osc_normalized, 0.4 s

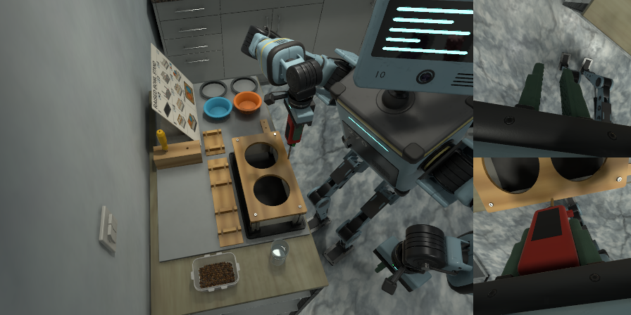R 377 -116 1160, -1 1 -100, -32 -95 -1, 42. L 411 335 1052, 0 0 -100, 0 -100 0, 22. Base. Camera 834 319 1858, -29 -51 -81, -86 52 -2

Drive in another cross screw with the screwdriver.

[-0.207, -0.559, 0.000, 0.003, -0.004, -0.041, 0.42, 0.000, 0.000, 0.000, 0.000, 0.000, 0.000, 0.61, 0.000, 0.000, 0.000]
